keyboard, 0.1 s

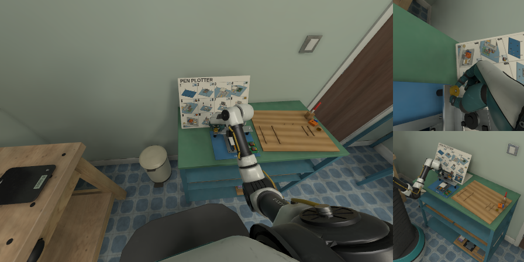R 115 577 504, 11 97 23, -90 0 43, 10, tips 16 30 125, 15 65 126, 6 45 74, -10 41 66, -21 40 60. Base. Head -15 48. Camera 655, 0 76 65, 100 -1 0

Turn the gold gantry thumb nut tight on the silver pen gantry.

> z6 thumb -2 0 0 index 2 0 0
